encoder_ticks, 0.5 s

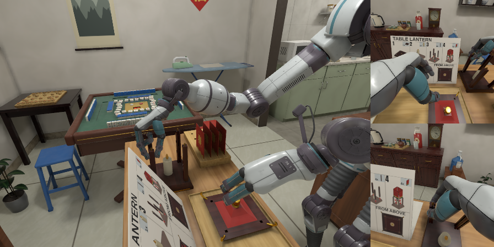R joints 52 19 -19 82 37 -69 31, 865 -144 180, 2 46 -89, 100 -8 -3, 5, tips 22 40 153, 24 73 155, 9 56 79. L joints 42 45 -39 120 31 -65 78, 663 111 207, 14 -53 -84, -97 -24 -1, 57, tips 22 -20 153, 30 -97 154, 5 -97 154. Torso joints 538. Camera 888 447 576, -22 -87 -44, -97 26 -3
2635,2264,1831,2976,2469,1258,2398,5,22,40,153,24,73,155,9,56,79,2527,2555,1602,3415,2400,1311,2937,57,22,-20,153,30,-97,154,5,-97,154,538

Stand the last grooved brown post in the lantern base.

2632,2263,1830,2972,2468,1263,2395,0,22,42,152,24,71,154,9,56,79,2528,2555,1602,3414,2400,1311,2937,57,22,-19,153,30,-96,154,5,-97,154,538
